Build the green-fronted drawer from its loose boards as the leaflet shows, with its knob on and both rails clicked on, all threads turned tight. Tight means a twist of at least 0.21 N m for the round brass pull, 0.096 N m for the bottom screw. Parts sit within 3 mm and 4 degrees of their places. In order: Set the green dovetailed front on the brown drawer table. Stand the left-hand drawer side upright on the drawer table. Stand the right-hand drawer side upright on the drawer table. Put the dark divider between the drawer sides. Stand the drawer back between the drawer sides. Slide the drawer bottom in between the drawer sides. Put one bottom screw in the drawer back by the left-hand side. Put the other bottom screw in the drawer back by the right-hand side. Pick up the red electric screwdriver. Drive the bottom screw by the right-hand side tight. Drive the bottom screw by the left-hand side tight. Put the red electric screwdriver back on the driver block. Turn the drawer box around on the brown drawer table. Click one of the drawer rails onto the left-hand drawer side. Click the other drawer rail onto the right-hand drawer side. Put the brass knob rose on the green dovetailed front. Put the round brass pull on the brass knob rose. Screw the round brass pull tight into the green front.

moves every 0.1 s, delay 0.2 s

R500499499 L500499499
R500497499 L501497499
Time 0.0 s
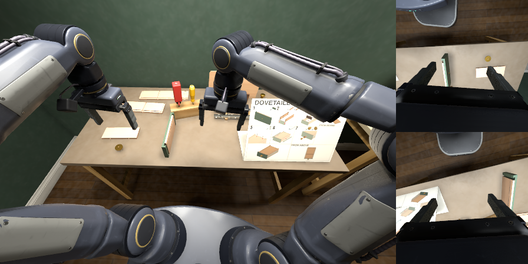C551 R520591331500600500402500517110e574537275 L437587329500600500401500517110e426535251

R501492498e500493500 L501492498e500493500
R501485498e501484499 L501485498e500485499
R500479498e500479499 L500478498e500479500
R500474499e499478500 L500474499e500478501
R501474499e500478500 L500474499e500478501
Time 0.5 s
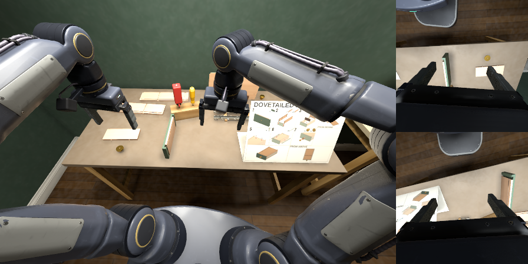C551 R520591331500600500402500517110e574538275 L437587328500600500401500517110e426536251

R501476499e500479500 L501476499e500479500
R500478499e500479500 L501477499e500479500
R500479499e500479500 L501479499e500479500
R501478499e500479500 L500479499e500479500
R501479499e500479500 L500479498e500479500
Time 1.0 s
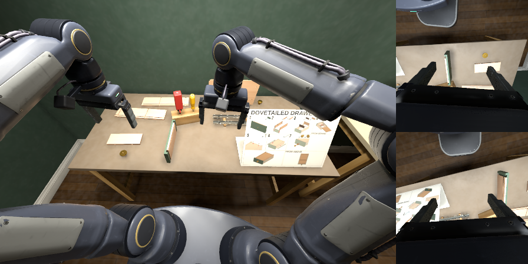C551 R520590331500600500401500517110e574538275 L437585329500600500402500517110e426536252

R500479498e500479500 L500478498e500479500
R500479498e500479500 L501479498e500479500
R501479499e500479500 L501480499e500479500
R501483499e501479500 L501483499e500479499
R500490498e501484500 L500490499e500484499
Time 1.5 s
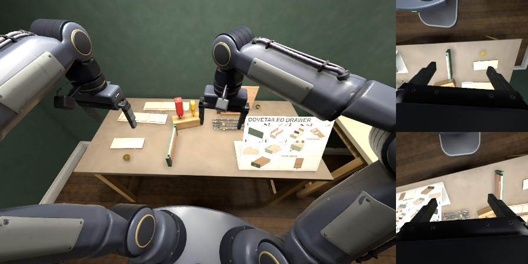C551 R520590331500600500401500517110e574538275 L437586328500600500402500517110e426536252

hold
hold
R501499499
L501498498
L501498498
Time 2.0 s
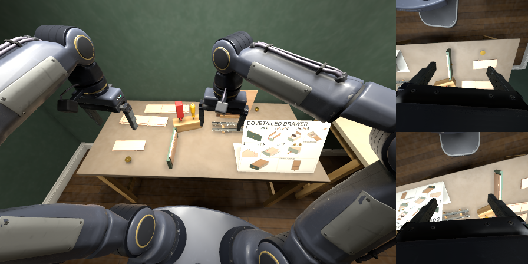C551 R520592331500600500402500517110e574537275 L437588329500600500401500517110e426535251

R496504501500500500460
R488514507500499500460
R478525514500499500460
R470535520500499500500
R464541524501498500500
R463542525501498501460
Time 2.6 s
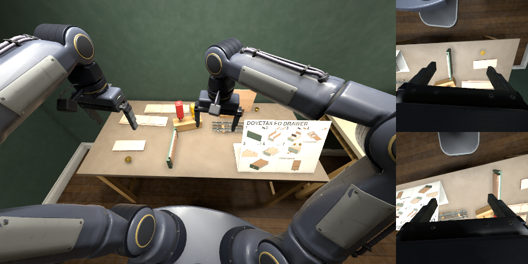C551 R515597334500600499401500516110e571539280 L437587329500600500402500517110e425535251

R464542524501498501469
R464542524501498500500
R464542524501498500500
R464542524501498501500
R463543525501498501500e466536529
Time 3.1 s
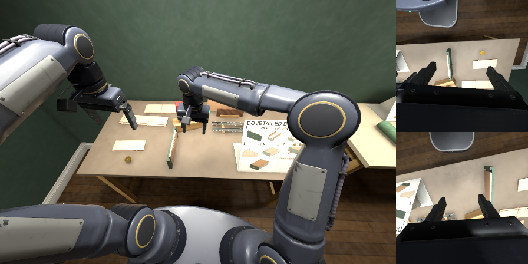C551 R496620348501600499401501513063e555549299 L437587328500600500401500517110e426535251

R464542525501498501500
R464543525501498500500
R464542524501498500500
R468541522501498501500
R475541517501498501500
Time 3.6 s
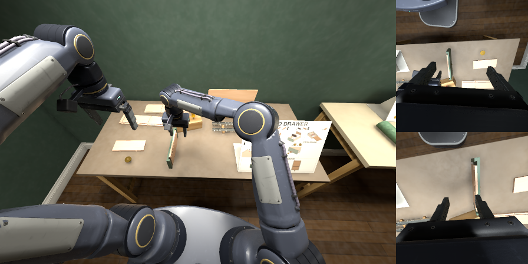C551 R476643361501600499400501509055e536569313 L437587328500600500401500517110e426535251

R484537512
R492529505
R499517501
R501507499
hold
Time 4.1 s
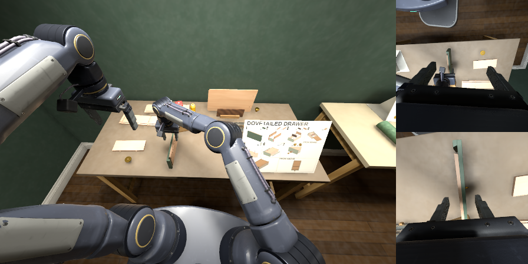C551 R465664369500600500400501507055e521588317 L438587328500600500402500517110e426535251

hold
R501499499
hold
hold
R502498498
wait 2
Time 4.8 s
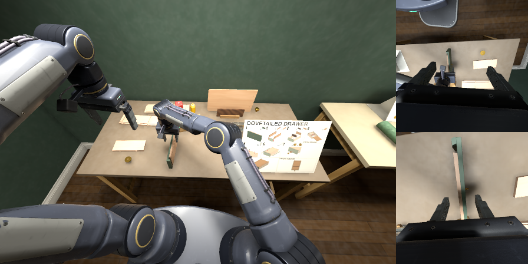C551 R465666369500600500400500507055e521589318 L437587328500600500401500517110e426535251

hold
R501506499
R501512499
R501516499
R500516499
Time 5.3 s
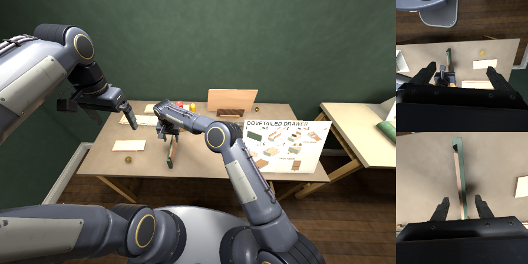C551 R465667369500600500400500507055e521589318 L437587328500600500402500517110e426535251

R501516499
R501515499
R501515499500499500500
R501514500500499500460
R501509500500500500460
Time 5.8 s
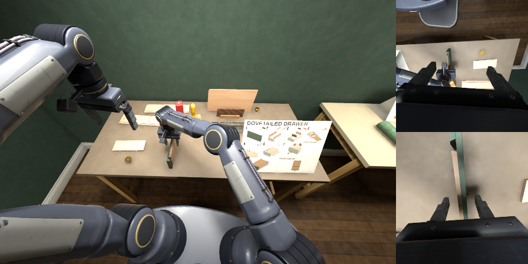C551 R465675369500600500400500507055e520594319 L437587328500600500402500517110e426535251

R501503499500500500460
hold
R501499499500500500460
R501498499500500500472
hold
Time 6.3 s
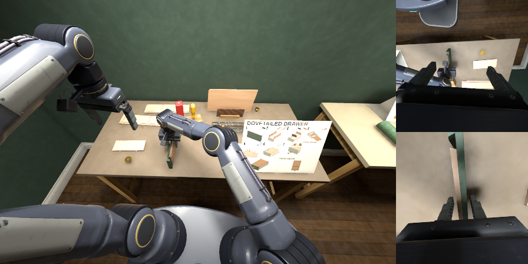C551 R465680369500600500400500506021e520597319 L438587328500600500402500517110e426535251

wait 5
R500498499
hold
hold
hold
R501489498501499501500
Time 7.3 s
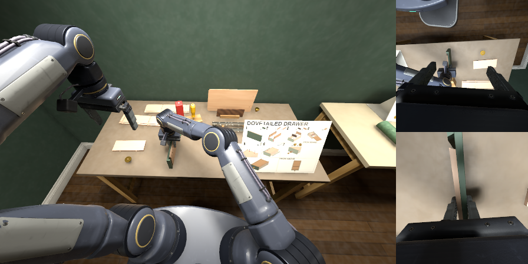C551 R465680369500600500400501506019e520597319 L438587328500600500401500517110e426535251

R503482498501496501500
R510483498500486500500e513489503
R516490497499476499500
R519495497500471500500
R519497496500469500500
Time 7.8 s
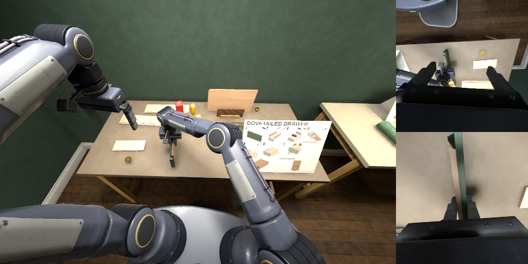C551 R467675369500600500400500491019e523593319 L438587328500600500402500517110e426535251

R519498495500469500500
R519498496500469500500
R519498497500470500500
R519498496500470500500
R519498496500470500500e522498504
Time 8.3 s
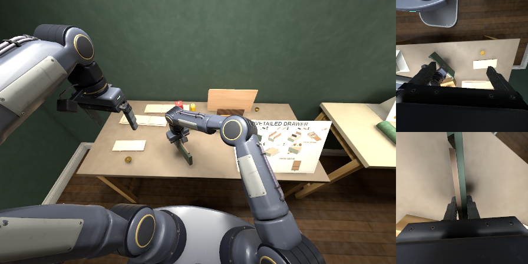C551 R477674367500600500421500439019e533587322 L437587328500600500401500517110e426535251

R519499496500469500500
R519499496500469500500
R519498496500469500500
R520498496500469500500
R519498497500469500500
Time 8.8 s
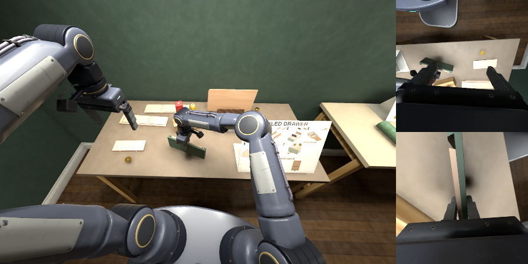C551 R488674366500600500472500404019e547585323 L437587328500600500401500517110e426535251

R519499497500469500500
R519499496500469500500
R519498496500469500500e521502500
R519498496500469500500e521503500
R519498496500470500500e520502500
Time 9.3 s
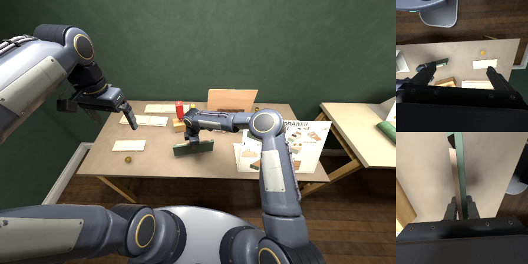C551 R497674364500600500529500404019e557584324 L437587328500600500401500517110e426535251

R519498497500469500500
R519499496500469500500
R519499496500470500500
R519499496500469500500
R519498497501469500500
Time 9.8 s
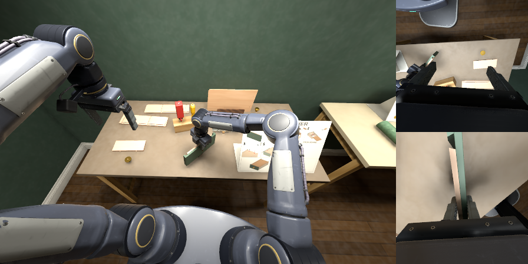C551 R506674363500600500572500431019e566585323 L437587328500600500402500517110e426535251

R519498496500470500500
R518499496500470500500e519506497
R517505497500473500500
R514509497500477500500
R508512498500487500500
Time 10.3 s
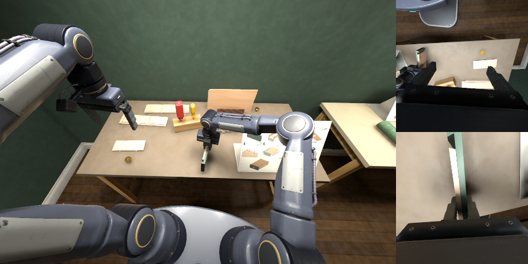C551 R516674362500600500598500480019e576586321 L437587328500600500401500517110e426535251

R503512498
R501507499
R500501499500500500500
hold
hold
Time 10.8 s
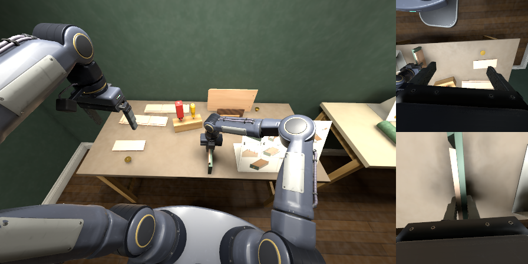C551 R519679361500600500600500496019e579589322 L437587328500600500402500517110e426535251

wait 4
R500499500
hold
hold
hold
R500499499500499500526
hold
R500499498500500500500
hold
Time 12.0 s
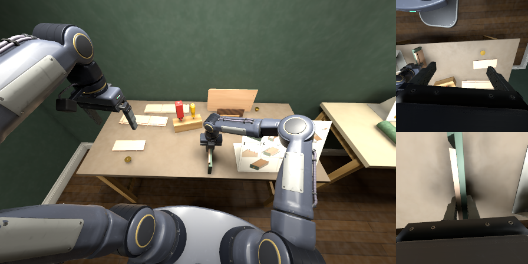C551 R518679361500600500600500497019e578589322 L437587328500600500401500517110e426535251

R501499499
hold
hold
hold
hold
